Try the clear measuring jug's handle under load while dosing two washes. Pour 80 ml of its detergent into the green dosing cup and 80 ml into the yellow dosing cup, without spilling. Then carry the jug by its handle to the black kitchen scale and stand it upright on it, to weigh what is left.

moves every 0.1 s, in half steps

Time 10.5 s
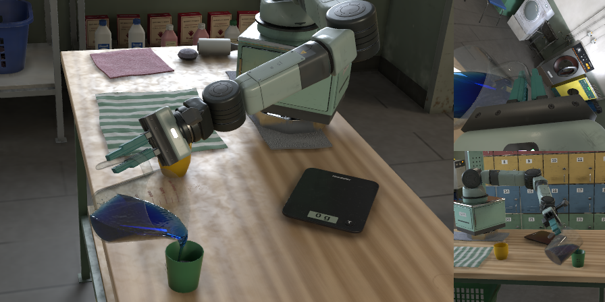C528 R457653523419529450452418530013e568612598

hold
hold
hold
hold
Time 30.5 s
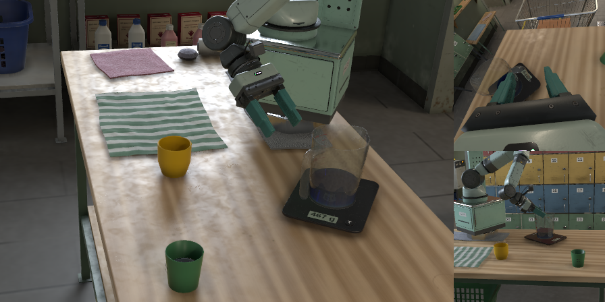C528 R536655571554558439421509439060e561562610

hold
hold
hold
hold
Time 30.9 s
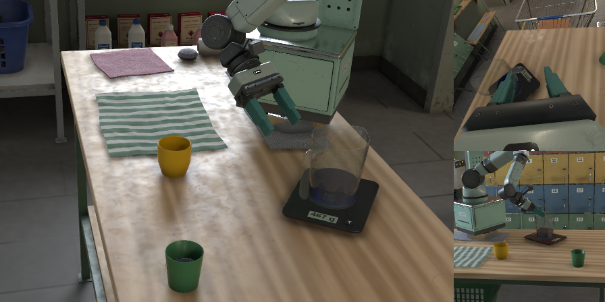C528 R536655571554558439421509439060e561562610

hold
hold
hold
hold
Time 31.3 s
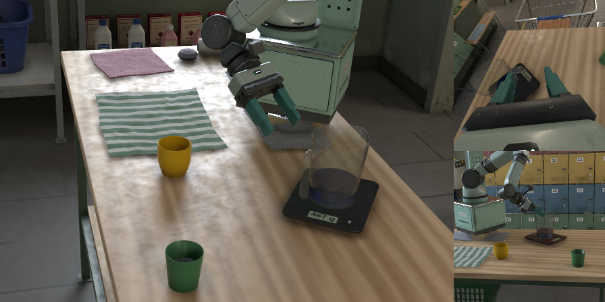C528 R536655571554558439421509439060e561562610

hold
hold
hold
hold
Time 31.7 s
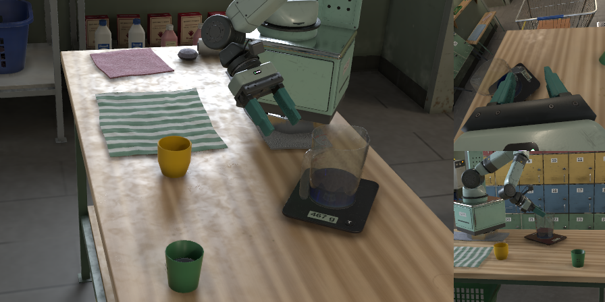C528 R536655571554558439421509439060e561562610

hold
hold
hold
hold
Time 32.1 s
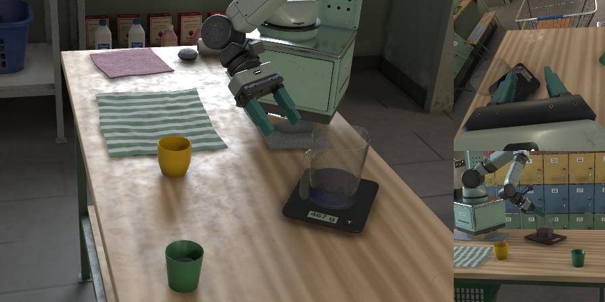C528 R536655571554558439421509439060e561562610

done
